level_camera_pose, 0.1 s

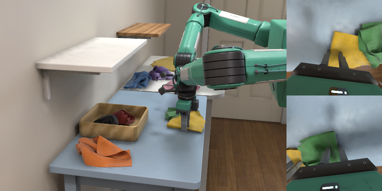R 170 513 1404, -3 99 -12, 27 13 95, 29. L 167 514 1216, 3 99 10, 37 -10 92, 28. Base. Camera 1328, 0 31 95, 100 -1 0
R543628601497599488527513595029 L542628554503599510537490592028 B500500500

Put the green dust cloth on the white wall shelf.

R542628600496599487527514595023 L542629555504599512536488592022
